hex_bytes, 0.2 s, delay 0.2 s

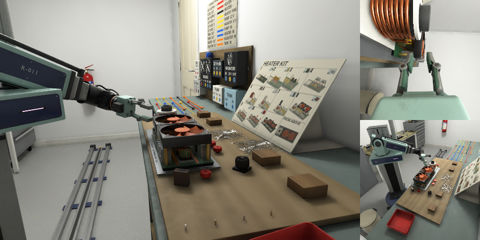R -117 173 820, 81 14 -57, 13 -99 -5, 32. Base. Camera 276, -1 24 97, 100 3 0

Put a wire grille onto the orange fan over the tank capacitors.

8B098C8FBAEB7267F0C93800800800
